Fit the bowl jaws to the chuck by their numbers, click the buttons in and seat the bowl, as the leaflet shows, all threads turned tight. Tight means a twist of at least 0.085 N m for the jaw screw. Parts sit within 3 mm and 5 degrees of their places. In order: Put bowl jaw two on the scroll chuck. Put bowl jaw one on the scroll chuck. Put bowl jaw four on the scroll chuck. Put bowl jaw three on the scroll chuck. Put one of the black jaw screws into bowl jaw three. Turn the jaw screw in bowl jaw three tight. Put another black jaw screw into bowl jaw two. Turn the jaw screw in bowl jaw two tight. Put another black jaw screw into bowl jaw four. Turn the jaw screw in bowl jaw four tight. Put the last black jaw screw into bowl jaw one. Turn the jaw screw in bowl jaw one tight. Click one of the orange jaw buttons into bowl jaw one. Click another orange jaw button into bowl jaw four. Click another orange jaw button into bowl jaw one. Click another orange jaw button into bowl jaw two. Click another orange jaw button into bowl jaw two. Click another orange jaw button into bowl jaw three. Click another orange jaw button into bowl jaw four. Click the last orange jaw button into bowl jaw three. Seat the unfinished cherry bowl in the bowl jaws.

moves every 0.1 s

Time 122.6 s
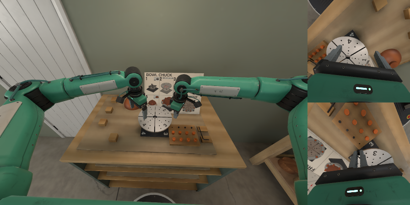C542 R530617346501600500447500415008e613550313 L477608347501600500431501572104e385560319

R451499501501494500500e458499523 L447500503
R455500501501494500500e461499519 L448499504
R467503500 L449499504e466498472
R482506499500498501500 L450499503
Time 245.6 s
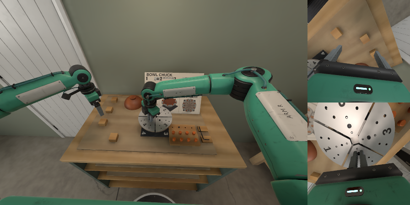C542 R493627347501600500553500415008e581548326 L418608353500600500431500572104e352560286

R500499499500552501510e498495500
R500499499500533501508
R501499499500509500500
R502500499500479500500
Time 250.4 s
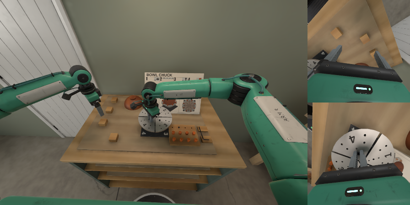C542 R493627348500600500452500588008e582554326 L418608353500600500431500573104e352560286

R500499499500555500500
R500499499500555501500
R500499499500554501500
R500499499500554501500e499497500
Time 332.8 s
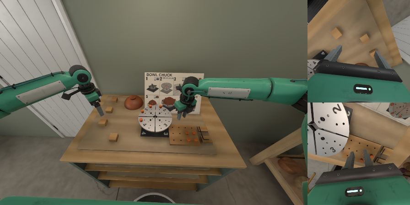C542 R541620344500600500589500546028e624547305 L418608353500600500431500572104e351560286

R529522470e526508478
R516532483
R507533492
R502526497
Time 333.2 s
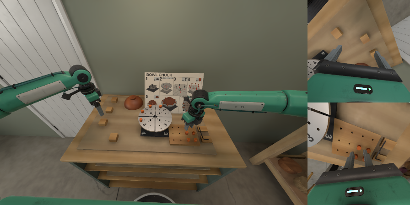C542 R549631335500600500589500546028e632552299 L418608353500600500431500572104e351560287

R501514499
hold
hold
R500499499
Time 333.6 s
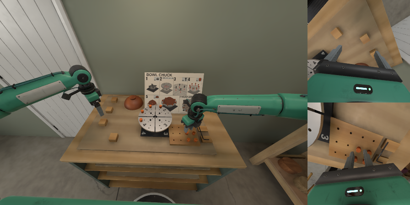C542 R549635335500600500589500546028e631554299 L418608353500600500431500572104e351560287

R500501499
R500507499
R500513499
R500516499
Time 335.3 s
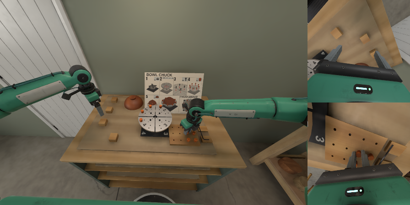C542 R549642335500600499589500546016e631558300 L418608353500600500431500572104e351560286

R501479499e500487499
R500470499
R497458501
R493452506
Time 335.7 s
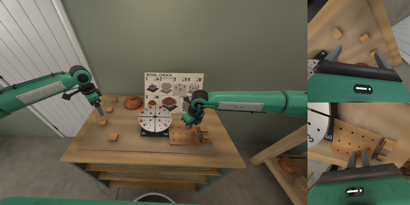C542 R548627336500600500589500546016e631552299 L418608353500600500431500572104e351560287

R482458518
R470471530
R463484537e461492531
R460494540e456497532
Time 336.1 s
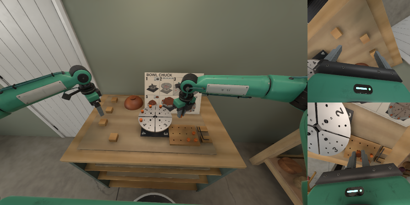C542 R535616349501600499589500546016e620545308 L418608353500600500431500572104e352560286

R462498538e457499528
R467500533
R478505523
R488509513
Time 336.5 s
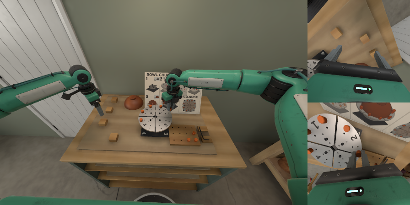C542 R523618362501600499589500546016e604546318 L418608353500600500431500572104e352560286

R496506505
hold
hold
R501500498
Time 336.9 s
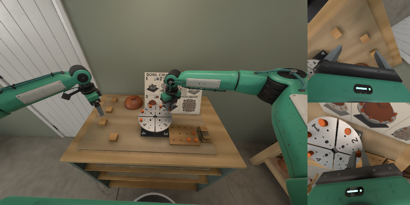C542 R522619363500600500589500546016e603547319 L418608353500600500431500573104e351560286

hold
hold
hold
R502499498
hold
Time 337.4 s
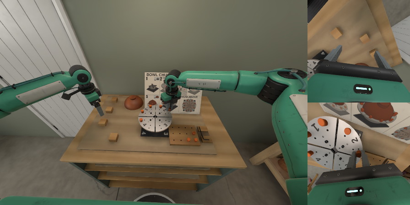C542 R522619363500600500589500546016e603547319 L418608353500600500431500572104e352560286

hold
hold
R500506499
R500511499
R500512499
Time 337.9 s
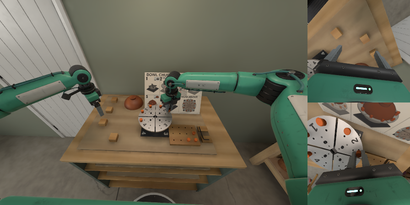C542 R522622363500600500589500546016e603548319 L418608353500600500431500572104e352560286

R501509499
R501508499
R501508499
R501511499
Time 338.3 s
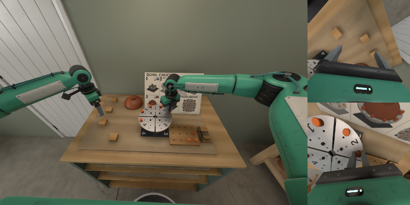C542 R522625363500600500589500546016e602550320 L418608353500600500431500572104e352560287

R501514499
hold
R501510499
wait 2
R501504499
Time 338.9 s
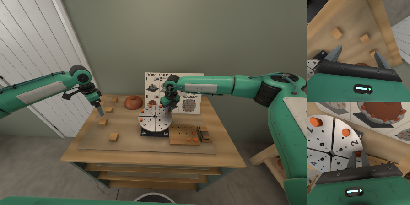C542 R522626364500600500589500546016e602551320 L418608353500600500431500572104e352560287

R501500499
R501499499
hold
hold
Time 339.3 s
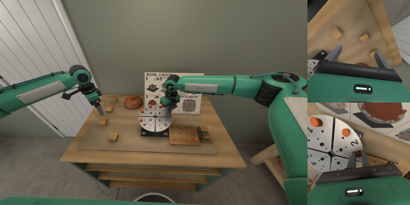C542 R522625363500600500589500546016e602550319 L418608353500600500431500572104e352560286

hold
R501499499500500501512
hold
hold
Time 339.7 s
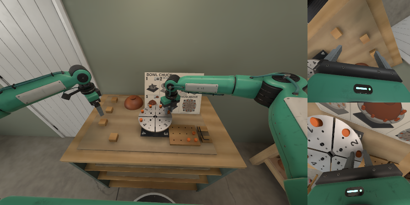C542 R522626363500600500589500546028e603551319 L418608353500600500431500572104e352560286

hold
R501497498
R501489498
R503482496
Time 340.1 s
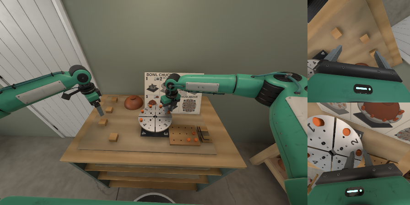C542 R522623362500600500589500546028e603550319 L418608353500600500431500572104e352560286

R513484482
R525490465
R532495455e538494477
R534498452e536493475
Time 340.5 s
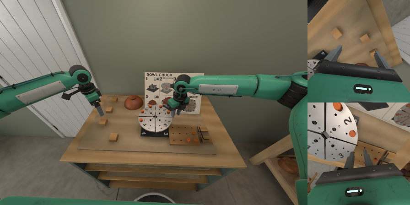C542 R532619348499600500589500546028e614546312 L418608353500600500431500572104e351560286

R534500451500500499500e538497472
R533502452e536502471
R530507456e532504472
R526514462
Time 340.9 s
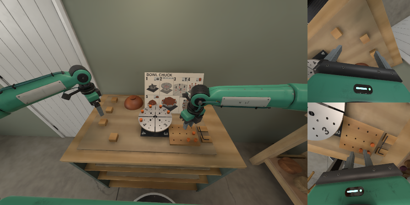C542 R546621329500600500589500546028e630546300 L418608353500600500431500572104e351560287

R518524475
R509532487
R503530495
R501522498
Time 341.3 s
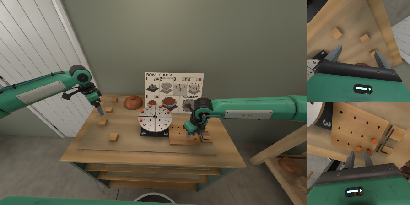C542 R549633324500600500589500546028e634552296 L418608353500600500431500572104e351560287

R500511499
hold
R500499499
hold
hold
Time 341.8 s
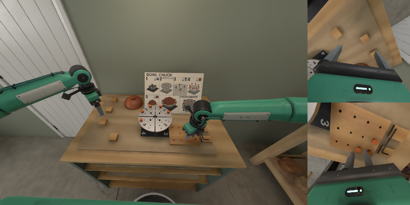C542 R549635323500600500589500546028e634554297 L418608353500600500431500572104e351560287

hold
hold
R500499500
hold
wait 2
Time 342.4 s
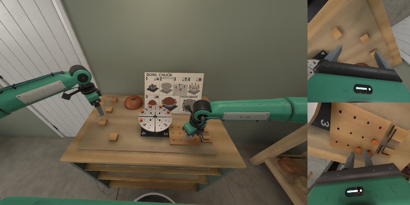C542 R549635324500600500589500546028e634554297 L418608353500600500431500572104e351560287

R500507499
R500514499
R501517499
R501515498
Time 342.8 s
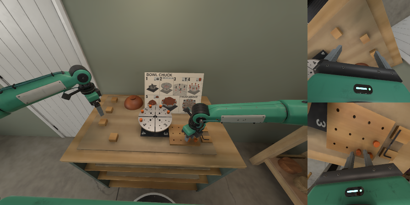C542 R549641324500600500589500546028e634557297 L418608353500600500431500572104e351560287

R500510498e497504503
R500505499e499500502
hold
hold
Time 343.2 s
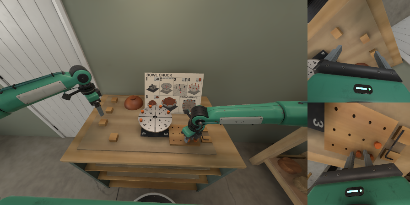C542 R549644324500600500589500546028e633558298 L418608353500600500431500572104e351560287

hold
R500499499500500500471
hold
hold
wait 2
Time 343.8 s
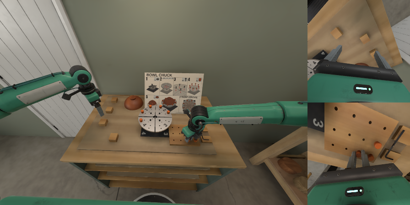C542 R549643324500600500589500546016e633558298 L418608353500600500431500572104e351560287

hold
R500494499
R501487499
R501477499
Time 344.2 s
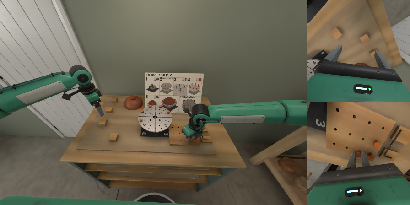C542 R549640324500600500589500546016e633557298 L418608353500600500431500572104e351560286

R499468498
R495457500e499478499
R488451502e493474504
R471459505e477478519
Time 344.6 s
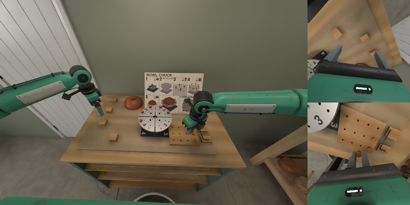C542 R545622325500600500589500546016e633548297 L418608353500600500431500572104e351560287

R455472509e463484532
R445485513e453490538
R443494513e449497537
R445499511e449500533
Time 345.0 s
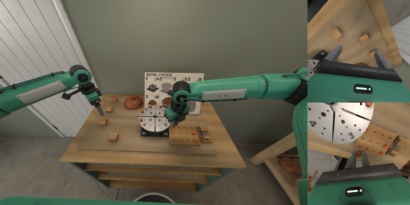C542 R522616330501600499589499546016e614543311 L418608353500600500431500572104e352560286

R451500509e454501526
R466504506e468504517
R482508504e483505509
R494506501
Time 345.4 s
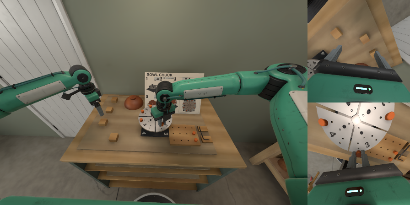C542 R509618333501600500589499546016e600543320 L418608353500600500431500572104e352560286

R499502499500500501500
hold
hold
R502506499
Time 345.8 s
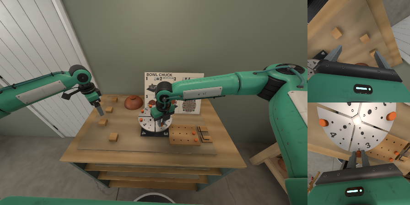C542 R509619333500600500589500546016e599544320 L418608353500600500431500572104e352560287

R502512499
R502513499
R501510500
R501508499
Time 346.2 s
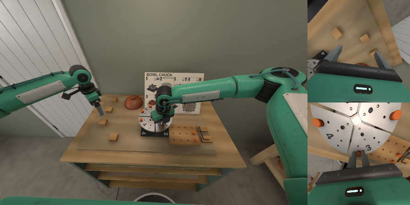C542 R509624333500600500589500546016e599546320 L418608353500600500431500572104e352560286

R501508499
R501511499
R501514499
R501513499
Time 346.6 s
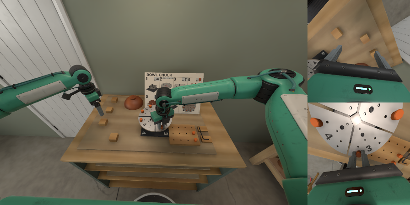C542 R509625334500600500589500546016e598548321 L418608353500600500431500572104e352560287

hold
hold
R502504499
R502500499
R502499499
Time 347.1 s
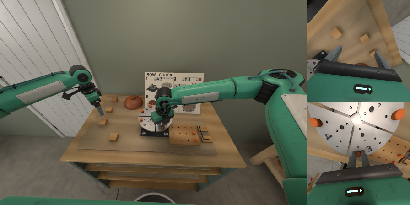C542 R509625333500600500589500546016e599548321 L418608353500600500431500572104e352560287

hold
hold
hold
R501499499500500500512
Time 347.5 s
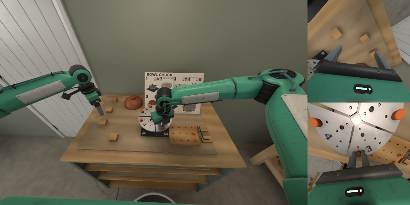C542 R509626333500600500589500546016e599548321 L418608353500600500431500572104e352560287

hold
hold
hold
R501497499
R501489499
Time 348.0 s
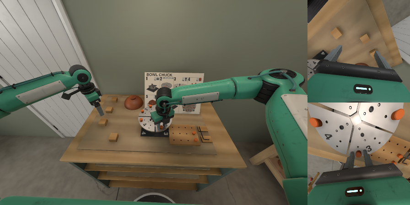C542 R509625333500600500589500546028e599548321 L418608353500600500431500572104e352560286

R506481499
R525484499
R545491500e538495480
R558496501e547499473
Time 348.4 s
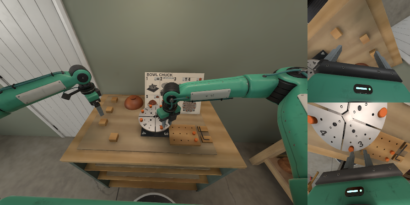C542 R519620333500600500589500546028e609545315 L418608353500600500431500572104e352560286

R561499501e550502468
R561501501e548504465
R559501501e542503464
R556504500501500499500e538506464
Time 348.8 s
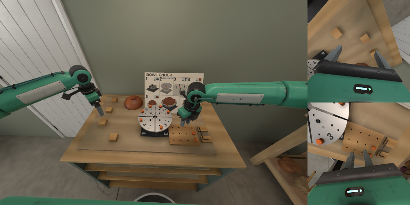C542 R544620334499600500589501546028e629545300 L418608353500600500431500572104e351560286

R549511500
R534523500
R518532500
R506530500
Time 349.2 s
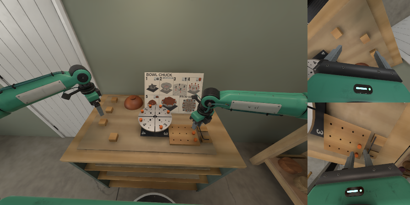C542 R559629335500600500589500546028e639551291 L418608353500600500431500572104e351560287

R501523500
R500512499
hold
R500499499500500500500
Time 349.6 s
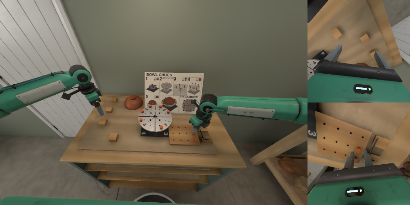C542 R560635335500600500589500546028e639554291 L418608353500600500431500572104e351560287

hold
R500500499
R500507499
R499514499e495504506
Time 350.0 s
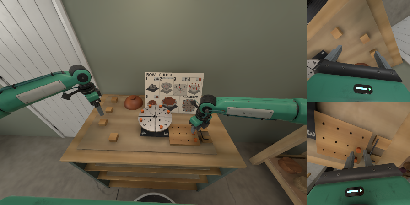C542 R560637335500600500589500546028e638555292 L418608353500600500431500572104e351560287

R500516499
R500514499
R501510498
R500504499
